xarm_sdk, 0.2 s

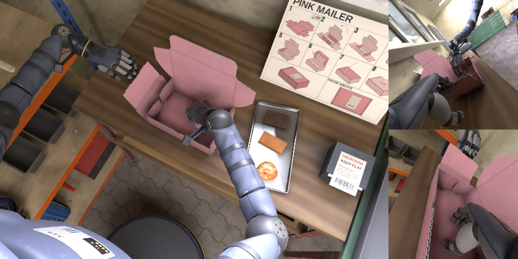R 559 -1 18, 0 0 -100, 48 88 0, 41, tips 15 18 125, 21 74 126, 3 75 125, -13 76 122, -27 77 109. L 570 274 111, 5 -41 -91, -12 90 -42, 52, tips 15 -13 124, 21 -80 125, 4 -79 125, -13 -81 121, -27 -83 109. Base. Camera 218 -228 981, 31 22 -93, 46 -89 -6
right.set_servo_cartesian([559.1, -1.3, 17.6, 179.8, 0.2, 151.5])
right.set_gripper_position(367)
right.move_thumb(14.8, 18.1, 124.6)
right.move_index(20.6, 74.3, 125.6)
right.move_middle(3.4, 74.6, 125.1)
right.move_ring(-12.5, 76.0, 121.9)
right.move_little(-27.4, 77.3, 109.4)
left.set_servo_cartesian([570.0, 273.6, 111.1, -155.5, -0.1, -172.5])
left.set_gripper_position(459)
left.move_thumb(15.1, -13.0, 124.5)
left.move_index(21.1, -80.4, 125.2)
left.move_middle(3.7, -79.3, 124.7)
left.move_ring(-12.6, -81.0, 121.1)
left.move_little(-27.2, -82.7, 109.0)
base.move(0.0, 0.0, 0.0)

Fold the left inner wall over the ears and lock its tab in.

right.set_servo_cartesian([558.3, -3.0, 4.4, 180.0, 0.0, 151.5])
right.set_gripper_position(364)
right.move_thumb(14.8, 21.0, 123.6)
right.move_index(21.1, 77.9, 125.8)
right.move_middle(4.4, 75.6, 125.0)
right.move_ring(-12.5, 75.4, 121.8)
left.set_servo_cartesian([573.0, 241.8, 112.5, -154.5, -0.2, -176.3])
left.set_gripper_position(462)
left.move_thumb(15.0, -12.9, 124.5)
left.move_middle(3.8, -80.7, 125.0)
left.move_ring(-12.6, -81.9, 121.6)
left.move_little(-27.6, -83.2, 109.0)
base.move(0.1, 0.0, 0.0)
